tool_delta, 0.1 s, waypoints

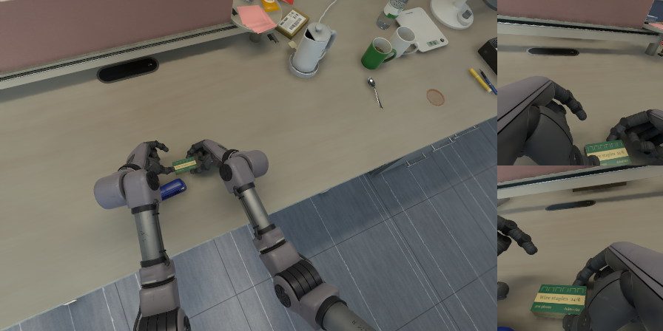R -22 918 382, -63 75 -23, -23 10 97, 19, tips 15 22 124, 22 69 125, 5 44 73, -11 40 64, -27 38 58. L -94 862 365, 63 74 23, 45 -10 -89, 31, tips 15 -15 124, 23 -78 126, 5 -44 74, -11 -40 66, -27 -38 60. Base. Camera 929, 15 91 38, 99 -16 0

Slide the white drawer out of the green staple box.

R502503498500500500485t501514497i499487497m500500496r500500496l500500498 L502497509501500499500t500501500i500500500m500500500r500500500l500500499 B500500500
